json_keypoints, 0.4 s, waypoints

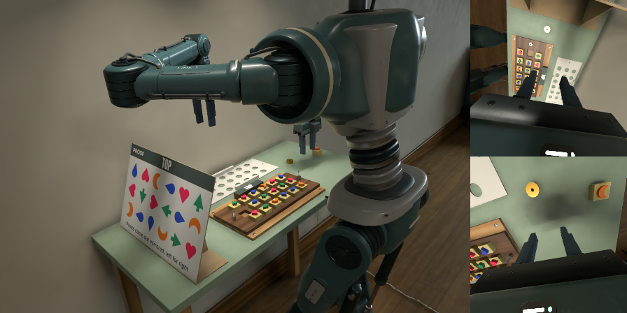R 372 -301 80, 0 0 -100, -8 -100 0, 46. L 411 148 321, 0 1 -100, 100 -2 0, 46. Base. Camera -374 764 628, 68 -62 -40, -70 -71 -9
{"right": {"points": [372.0, -300.9, 200.0, 375.1, -267.5, 80.2, 369.7, -333.5, 79.9]}, "left": {"points": [411.2, 147.5, 440.7, 444.4, 147.4, 320.8, 378.1, 148.8, 320.7]}, "base": [0.0, 0.0, 0.000]}

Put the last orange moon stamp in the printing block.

{"right": {"points": [408.0, -414.8, 186.4, 411.7, -381.2, 66.6, 405.0, -447.1, 66.2]}, "left": {"points": [411.1, 147.2, 440.9, 444.3, 147.2, 320.9, 378.0, 148.7, 320.9]}}
